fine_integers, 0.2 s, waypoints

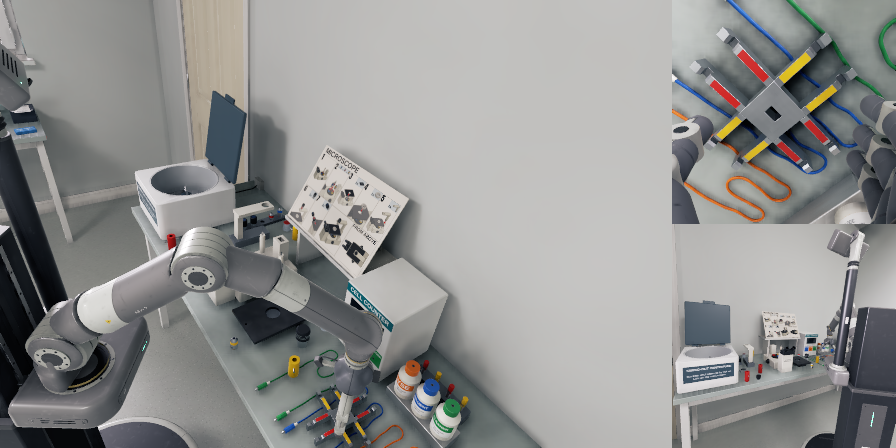R 704 12 853, -1 0 -100, 28 96 0, 134, tips 0 -79 176, 30 77 178, 0 77 178, -30 77 178. Base. Camera 534 -608 1844, 10 82 -56, 99 -4 12
70432,1214,85292,-4384,-31034,55,13355,0,-7943,17603,3034,7741,17825,0,7742,17824,-3034,7742,17824,0,0,0

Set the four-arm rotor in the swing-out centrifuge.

70363,1311,85129,-4380,-31076,38,13378,0,-7978,17634,3034,7781,17840,0,7781,17840,-3034,7781,17840,1,0,0
